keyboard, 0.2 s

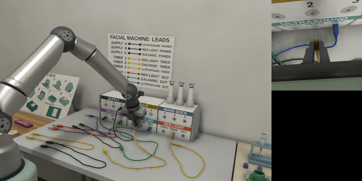R 29 459 1091, 21 89 40, 89 -1 -45, 10. Base. Camera 509, 1 25 97, 100 -4 0

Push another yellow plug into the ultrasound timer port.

> d3 f13 w6 x10
